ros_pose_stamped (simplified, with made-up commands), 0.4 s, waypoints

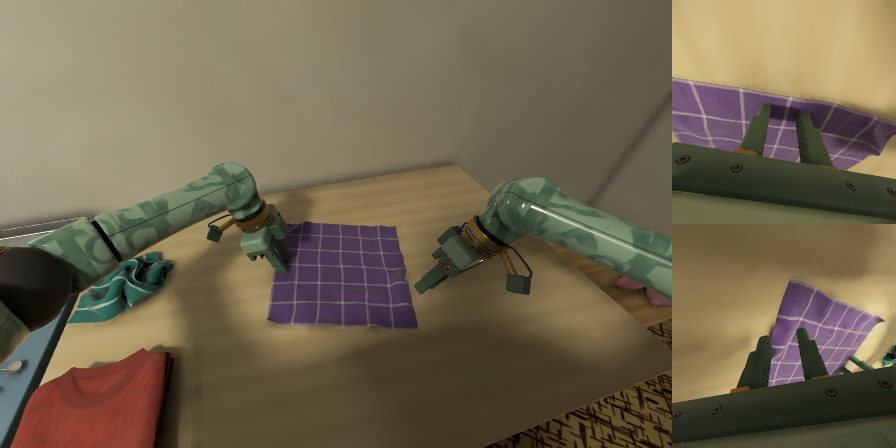R 516 -170 842, -1 47 -88, -57 72 39, 30. L 609 116 796, -1 -31 -95, 100 -3 0, 31. Base. Head 0 42. Camera 192 0 1281, 74 0 -67, 0 -100 0
right_pose: {position: {x: 0.5156, y: -0.1696, z: 0.8416}, orientation: {x: -0.288, y: 0.926, z: 0.234, w: 0.070}}
right_gripper: {position: 0.0297}
left_pose: {position: {x: 0.6091, y: 0.1155, z: 0.7958}, orientation: {x: 0.708, y: 0.689, z: -0.114, w: 0.111}}
left_gripper: {position: 0.0307}
base: {forward: 0.0000, left: 0.0000, turn_left: 0.000}
head: {pan: 0.001, tilt: 0.732}

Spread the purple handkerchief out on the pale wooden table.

right_pose: {position: {x: 0.5404, y: -0.1581, z: 0.8351}, orientation: {x: -0.422, y: 0.881, z: 0.198, w: 0.085}}
left_pose: {position: {x: 0.6090, y: 0.1161, z: 0.7931}, orientation: {x: 0.708, y: 0.689, z: -0.113, w: 0.110}}
base: {forward: 0.0003, left: -0.0001, turn_left: 0.000}
